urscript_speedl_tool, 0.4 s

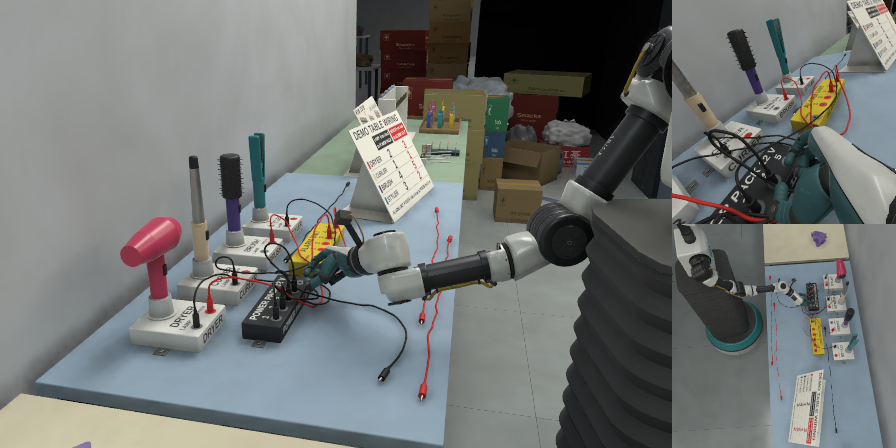R -68 521 1082, -78 62 -2, -4 -1 100, 12, tips 17 27 106, 18 65 108, 7 43 74, -10 41 64, -22 40 58. Base. Camera 1379, 0 34 94, 100 0 0

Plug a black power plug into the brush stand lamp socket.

speedl(in_tool([0.045, 0.006, -0.112, 0.00, -0.37, 0.00]), a=5)
rq_move(222)
set_thumb([0.001, -0.004, 0.001])
set_index([-0.001, 0.008, 0.001])
set_middle([0.000, 0.000, 0.000])
set_ring([0.000, 0.000, 0.004])
set_little([0.000, -0.002, 0.003])
set_base([0.000, 0.000, 0.000])
